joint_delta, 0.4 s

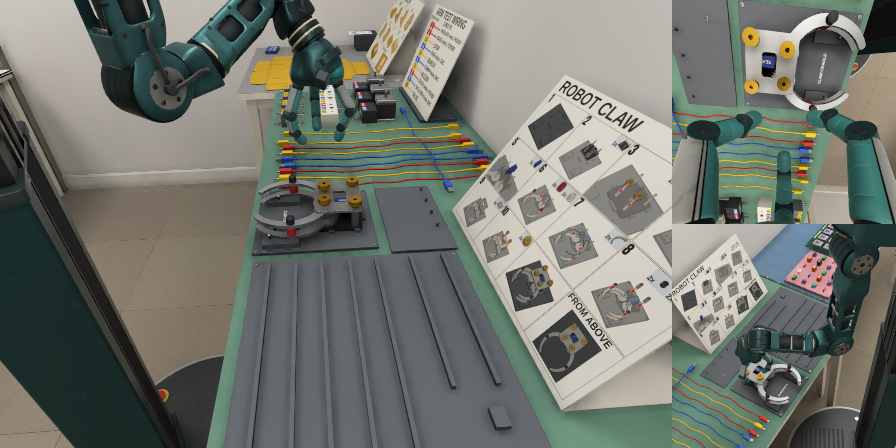R joints -21 -3 120 -39 -101 -118, 371 37 153, 0 0 -100, -58 81 0, 60, tips 0 -38 152, 33 19 152, -34 19 153. Torso joints 811. Base. Camera 17 -581 446, 43 69 -58, 84 -54 -2

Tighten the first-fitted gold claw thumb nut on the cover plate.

done
